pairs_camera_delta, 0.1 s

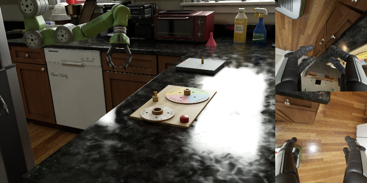R -478 76 917, 23 97 2, -39 10 -91, 126, tips 18 -74 147, 18 74 147, -18 74 147, -18 -74 147. L -87 -120 1389, -2 99 -10, 100 2 2, 39, tips 18 27 147, 18 -28 147, -18 -28 147, -18 28 147. Base. Camera 483, -5 -94 -35

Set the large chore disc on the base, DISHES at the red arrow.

R: position x=+0 y=+0 z=+0 index index_x=+0 index_y=+0 index_z=+0 middle middle_x=+0 middle_y=+0 middle_z=+0 | L: position x=+4 y=+4 z=-22 rotation rx=-1.5 ry=+8.9 rz=-0.7 grip=+1 index index_x=+0 index_y=+0 index_z=-1 middle middle_x=+0 middle_y=+0 middle_z=-1 ring ring_x=+0 ring_y=+0 ring_z=-1
